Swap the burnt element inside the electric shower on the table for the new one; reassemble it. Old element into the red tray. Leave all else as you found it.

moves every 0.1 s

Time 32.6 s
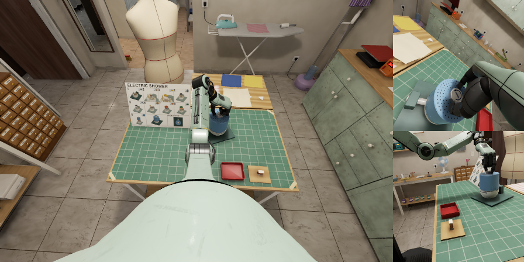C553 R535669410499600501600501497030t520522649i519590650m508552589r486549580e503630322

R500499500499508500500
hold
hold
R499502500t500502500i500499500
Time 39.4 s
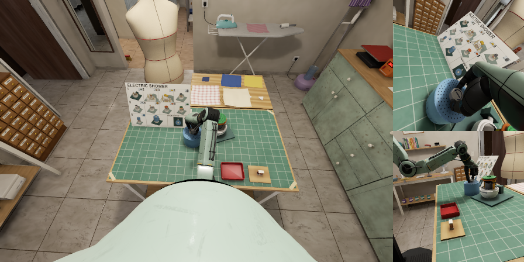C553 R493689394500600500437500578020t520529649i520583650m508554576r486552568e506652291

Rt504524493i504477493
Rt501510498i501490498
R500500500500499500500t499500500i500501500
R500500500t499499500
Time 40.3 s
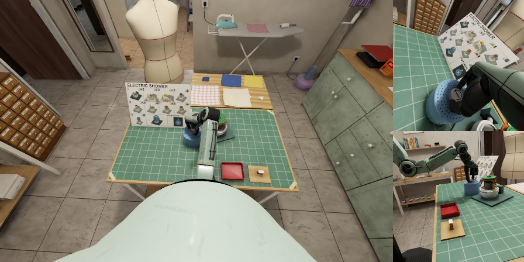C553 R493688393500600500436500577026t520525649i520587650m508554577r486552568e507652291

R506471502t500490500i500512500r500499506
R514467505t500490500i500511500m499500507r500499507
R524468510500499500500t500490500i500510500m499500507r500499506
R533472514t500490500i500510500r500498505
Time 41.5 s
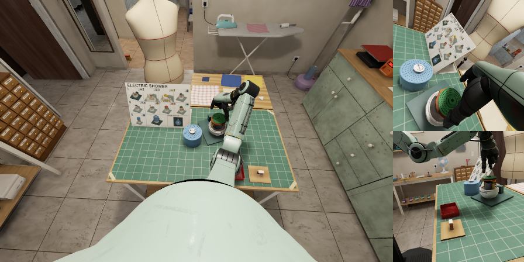C553 R534667410499600499433500574074t519492649i519618650m508553590r486548580e528633314

R504510502
hold
hold
hold
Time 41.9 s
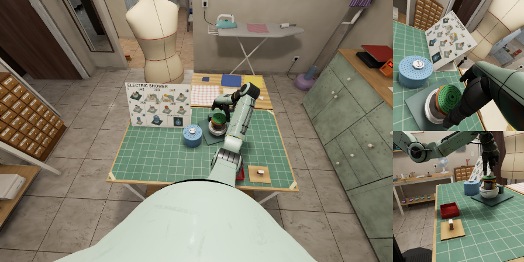C553 R536670410500600500433500574074t519492649i519618651m508553590r486548580e528633314

R500508500
R499516500
R499520499
R500519500
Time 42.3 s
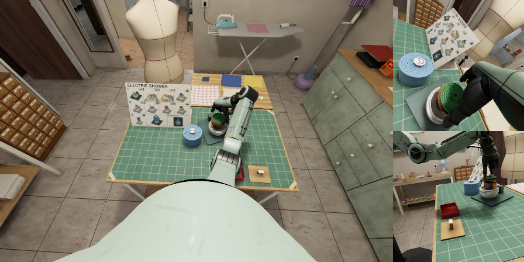C553 R535675410500600500433500574074t519492649i519618651m508553590r486548580e528634313

R500517500
R500512500500501500500
R500507499
hold
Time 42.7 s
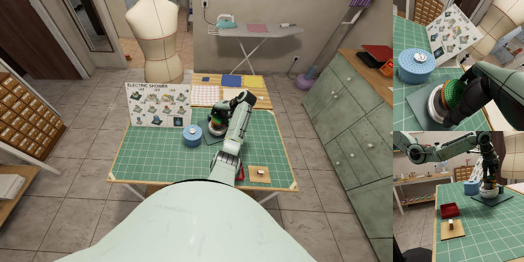C553 R535681410500600500433500575074t519492649i519618651m508553590r486548580e527635312

hold
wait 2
Rt500504500i500499500
hold
Ri500499499
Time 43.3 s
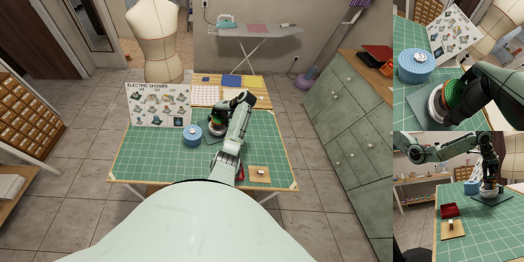C553 R535681410500600500433500575069t519496649i520614651m508553590r486548580e527635312

Rt500502499
Rt500503499i500504498
Rt500504500i500509498
Rt500505500
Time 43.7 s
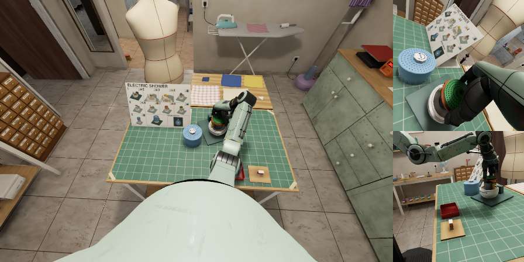C553 R535681410500600500433500575065t520499648i520613652m508553590r486548580e527635312

Rt500506500
hold
Rt500505500
Rt500505500
Rt500501500
Rt500504501i500497501m500500499r500500499
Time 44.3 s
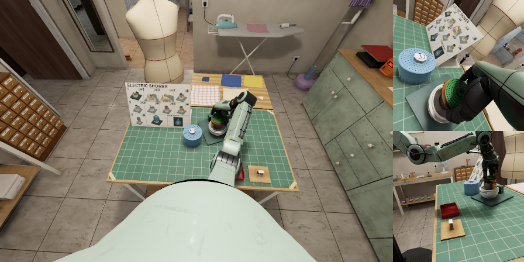C553 R535681410500600500433500575061t520506649i520620650m508553590r486548580e527635312

Rt500508501i500493502m500500496r500500497
Rt500511500i500491502r500500496
Rm500500496
Ri500496501m500500496r500500496
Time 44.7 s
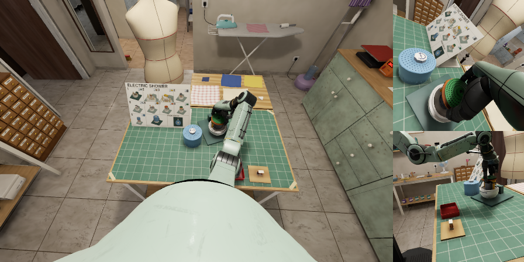C553 R536681410500600500433500575055t520508649i520613652m508553586r486548576e527635312

Rt500509500i500496501
Rm500500496r500500497
Rm500500496r500501497
Rr500501497
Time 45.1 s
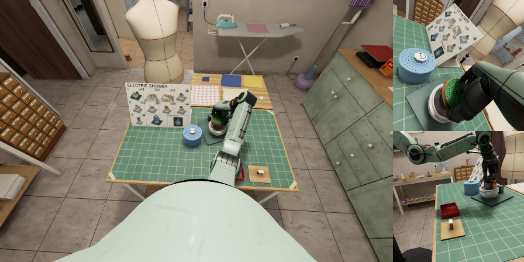C553 R536681410500600500433500575056t519508649i520613652m508553581r486549572e527635312

Rm500500497r500501497
Rm500500497r500501497
Rm500501497
Rr500501498
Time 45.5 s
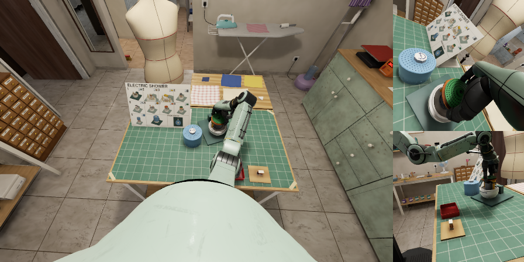C553 R536681410500600500433500575056t519508649i520613652m508553577r486550569e527635312

Rr500502499
hold
hold
R498497501
R498492501
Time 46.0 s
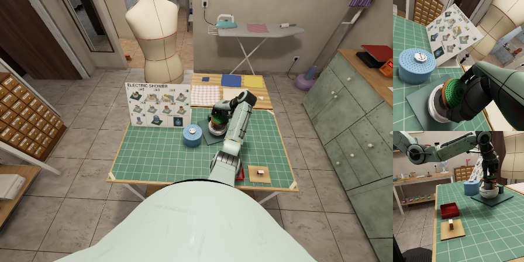C553 R535680410500600500433500575056t519508649i520613652m508554576r486552568e527635312

R499483501
R498475501t501510500
R494474499
R488480496
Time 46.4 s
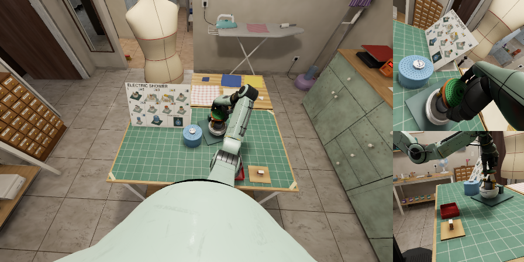C553 R534671409500600500433500575055t520509649i520614651m508554576r486552568e527634313

R477489491i500494501
R466497487
R458504483
R454507482
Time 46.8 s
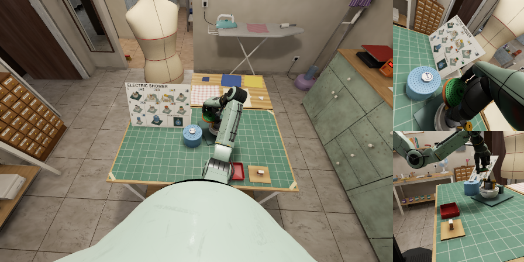C553 R518670403500600500433500575055t520510649i520614651m508554576r486552568e520640308

R454512482
R455517482
R459520483
R464521486
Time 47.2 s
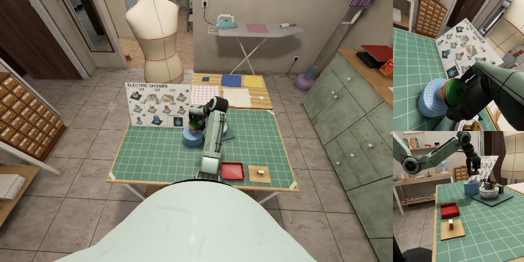C553 R499678396500600500433500575055t520510649i520614651m508554576r486552568e510648298

R476522491
R488521495
R496513498
hold
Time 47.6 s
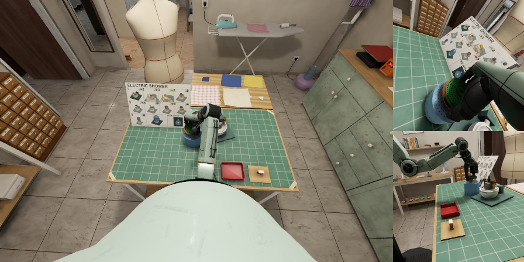C553 R494685393500600500433500575055t520510649i520614651m508554576r486552568e507651293

hold
hold
hold
hold
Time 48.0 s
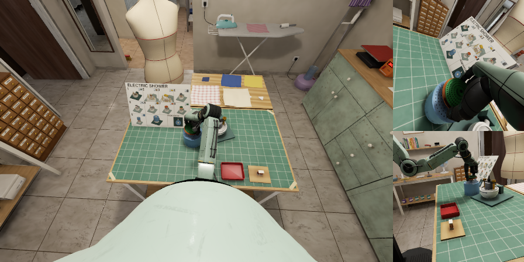C553 R494685394500600500433500575055t520510649i520614651m508554576r486552568e507651293

R501506498
R502511497
R502509498
hold
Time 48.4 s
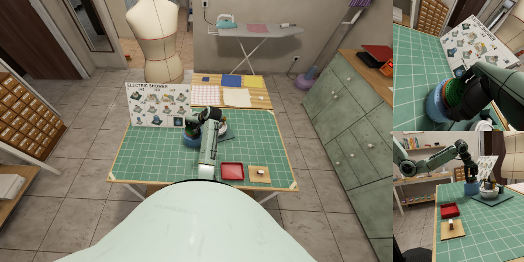C553 R494688393500600500433500575055t520510649i520614651m508554576r486552568e507652291

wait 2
Rt500504500i500496501
R500500500500499500500t499500500i500499500
Rt500499500i500501500
Rt500499500
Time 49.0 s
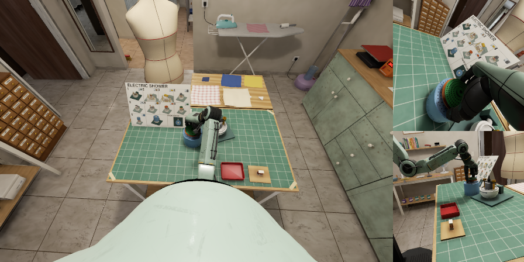C553 R494688393500600500433500574057t519508649i520614652m508554576r486552568e507652291

hold
Rt501500500i500502499
Rt500497500i500504499
R500498499500501500500t500496500i500505499
R500488499t500496500i500506498
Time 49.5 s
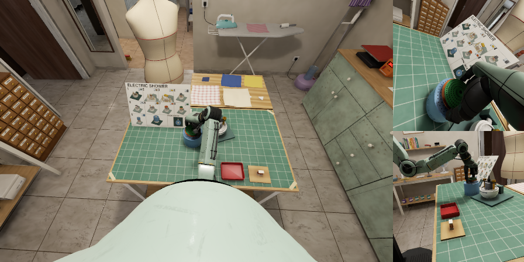C553 R494687392500600500433500575062t520505649i520618650m508554576r486552568e507652291

R500478500t500495500i500504499m500499505r500498504
R500475501t500493500i500504499m500500507r500499506
R500479500t500492500m500500507r500499506
R500488500m500500507r500499507
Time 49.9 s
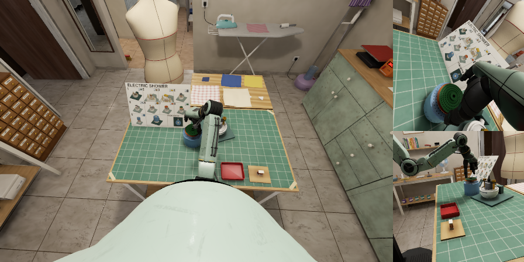C553 R494677393500600500433500575072t520497649i520622649m508554583r486551574e507651294

R500496500t500497500i500499500m500499506
Rm500499505r500498505
Ri500498501
R502499501500501500500t500501500i500498500m500500502
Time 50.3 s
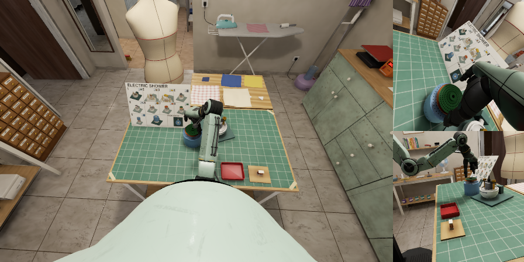C553 R494677393500600500433500575072t520495649i520620650m508552589r486548579e508651294

R510495505500507500500t500505500i500494500
R519491508500513500500t500508500i500492500
R525490510500517500500t500510500i500490500
R528490511500519500500t500510500i500490500
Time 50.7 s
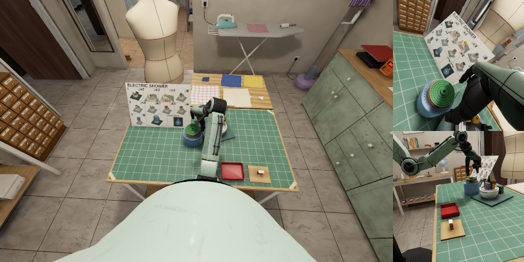C553 R503673396499600500451500587058t520504649i520610650m508552590r486548579e509650295

R528490512500519499500t500510500i500489500
R527491512500518499500t500510500i500489500
R527492511500518499500t500509500i500489500
R527494511500519499500t500509500i500489500
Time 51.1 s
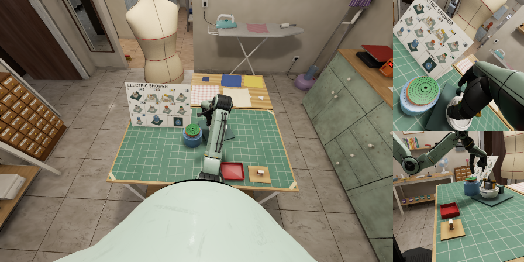C553 R516670402500600499477501597040t520515649i520596650m508552590r486548579e511649297

R527495511501519499500t500509500i500489500
R527497511501519500500t500509500i500489500
R527498511500519500500t500510500i500495500
R527498511500518499500t500508500i500495500
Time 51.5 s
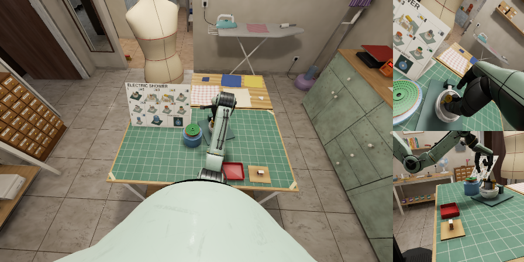C553 R528668407499600499507501600023t520526649i520586650m508552590r486548579e513647300

R527498511500518499500t500503500i500497500
R527498511500519499500
R527499511500519499500t500505499i500494499m500500498r500500499
R525501511501517499500t500502499i500498499m500500499r500500501
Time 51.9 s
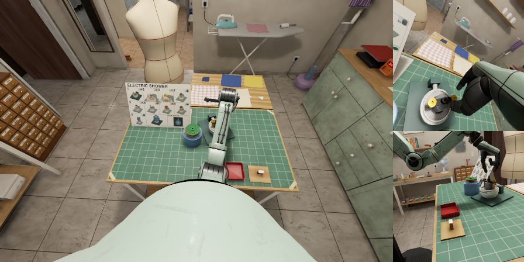C553 R540668412499600499535501594017t520530649i520581650m508552589r486548579e515644305

R518508508501512499500t500501500i500499500m500500501
R510513504500507499500i500502500m500500501r500500501
R504510501500503499500
hold
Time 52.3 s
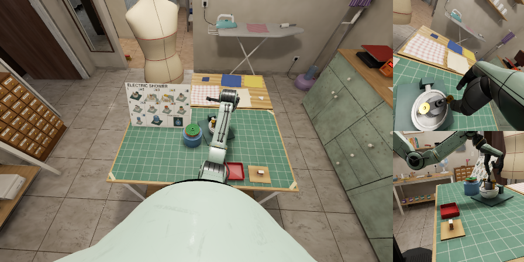C553 R544672413500600500544500590018t519530649i520582650m508552589r486548580e516643306

hold
hold
R500508500
R500515501
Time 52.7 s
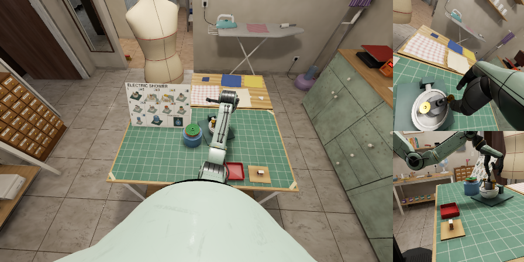C553 R544674413500600500544500590018t519530649i520582649m508552589r486548580e515643305

R500518500
R500517500
R499516499
R499512500
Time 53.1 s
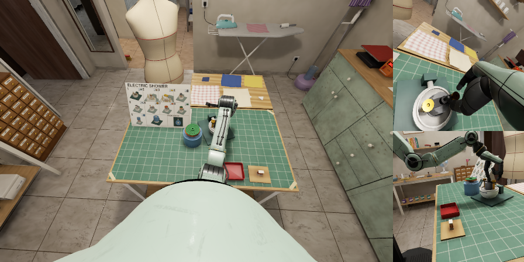C553 R544681413500600500543500590018t519530649i520582649m508552589r486548580e515644304

R500507500
hold
hold
hold
R500499500500499500500t500505500i500499501
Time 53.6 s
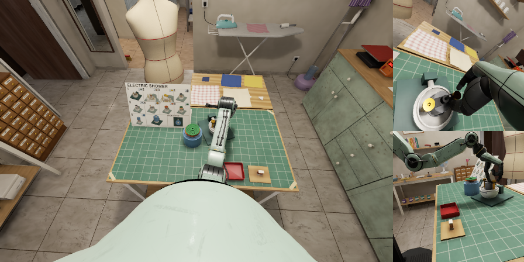C553 R544682414500600500543500590018t519530649i520582649m508552589r486548580e515644303

Rt500506500i500497501
R500500500500499500500t500506500
Rt500505500i500494500
R500500500500499500500t500500499i501493500
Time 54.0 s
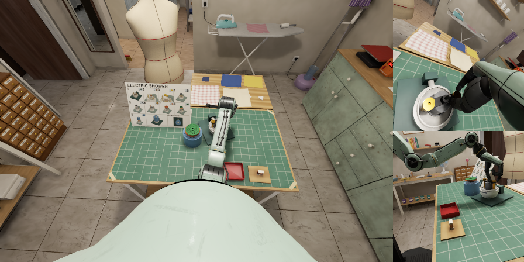C553 R544682414500600500542500591010t520535649i521578651m508552589r486548580e515644303

Rt500499500i501493500
R500500500500499500500t500501499i500498499
R500500500500496500500t501509498i501494498m500500499r500500498
R500500499500485500500t501513497i501491497m500500496r500500496
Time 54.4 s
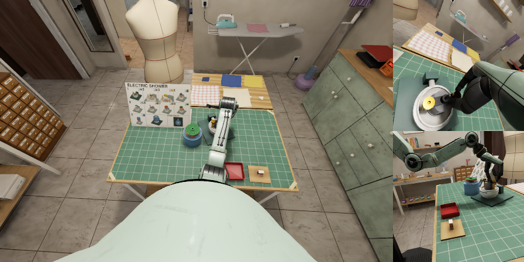C553 R544682413500600500536500593009t520536648i521575650m508552589r486548579e516644303

R500500499500474500500
R501499500500469500500t500512497i501490497m500500496r500500496
R501499501500467501500t500513497i502487496m500500496r500500497
R501500501500467501500t500515496i502485496m500500496r500500497
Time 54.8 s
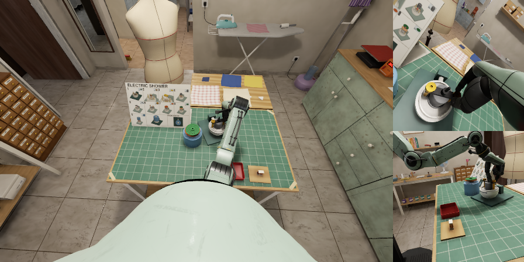C553 R544682414501600499489501599007t521537649i521574650m508553584r486548574e521642305

R501499500500470501500t500518495i503484495m500500496r500501497
R501499500500481501500t500520494i503482494m500500496r500501497
Rt500522493i503480493m500500496r500501497
R500499501r500501497
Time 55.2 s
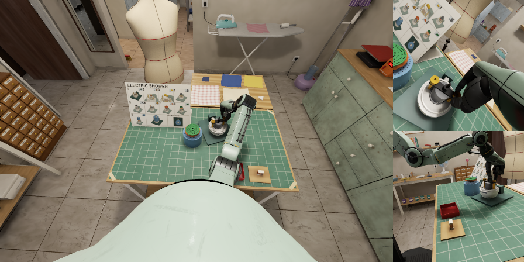C553 R544682413500600500467500594007t521537649i521574650m508553579r486549571e526638308

Rm500501497r500501497
Rt500517495i502485495
Rt500506499i501495499m500500501r500500501
R501500501500499500500t500499500i500501500r500499502
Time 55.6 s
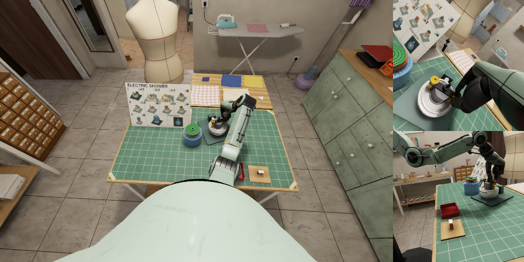C553 R544682413500600500467500594008t521536649i521574650m508553578r486550569e526638308

hold
R500499500i500501500
R499497499500501500500t500500499i500501500
R498496498t500498500i500503500
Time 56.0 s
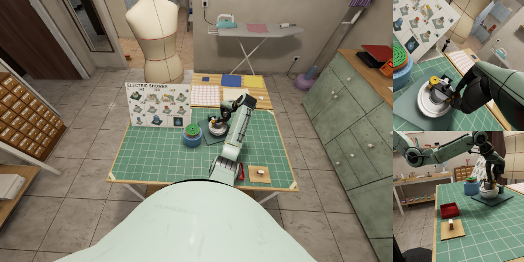C553 R544681413500600500467500594011t521535649i521576650m508553579r486549570e526638308

R496496495t499493499i498507499m500500502r500500503
R495496492t499490500i498510499m500499506r500499506
R496497489t499493500i499508500m500500505r500499507
R497498487m500501505r500499506
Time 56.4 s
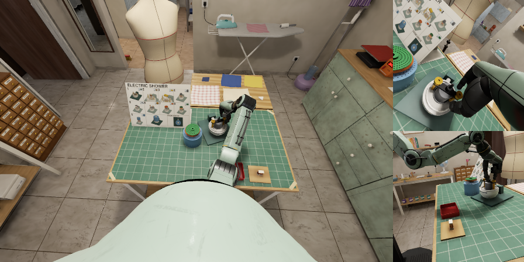C553 R542680409500600500467500594024t520526649i520586650m508552584r486548577e525640306

R498500483m500501504
R501500481m500500503r500500502
R507501484m500500503
R512502490
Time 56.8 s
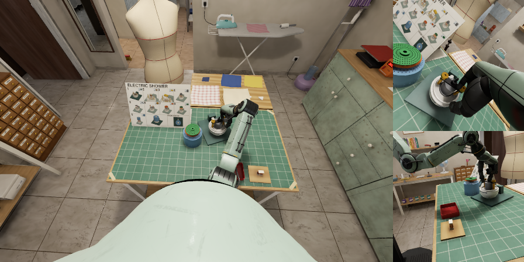C553 R544680402500600500467500594025t520526649i520587650m508553588r486548579e524645300

R514502498m500500502
R514501504
R513500508
R510501510i499503500
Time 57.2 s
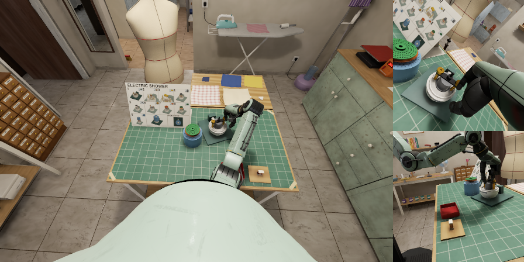C553 R550680404500600499467500594022t520526649i521582649m508553589r486548580e527643302

R506501513i498505500
R501501515i498508501
R495501514i498510501
R489502511i498510501
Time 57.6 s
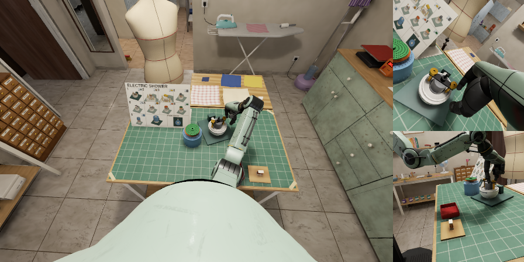C553 R550680409500600500467500594023t520526649i520583649m508553589r486548580e528639306

R485502507i498510501
R483502502i498508501
R483501497
R486498492i500498500
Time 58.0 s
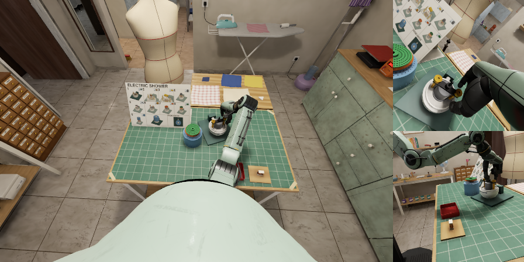C553 R543680409500600500467500594028t520526649i519593650m508553589r486548580e526640305

R492498485i501495500
R498498481i501494500
R506501484
R513502491
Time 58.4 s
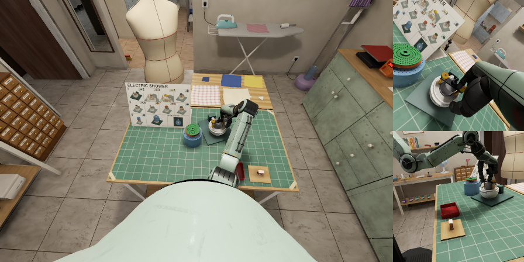C553 R544680402500600500467500594025t520526649i520587650m508553589r486548580e524645300

R515502498
R514501504
R513501508
R510501511
